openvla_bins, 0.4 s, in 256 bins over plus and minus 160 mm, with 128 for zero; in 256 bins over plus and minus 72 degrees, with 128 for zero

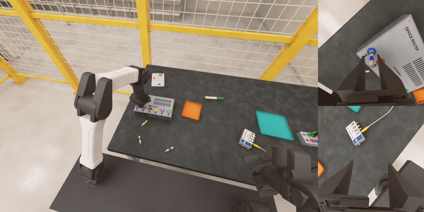R 423 219 481, 32 17 93, 28 92 -27, 75. L -137 -23 791, 0 62 79, 69 -57 44, 27. Camera 699, 0 -61 -79

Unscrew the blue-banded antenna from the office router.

128 128 128 128 128 128 255 130 128 128 128 135 137 0
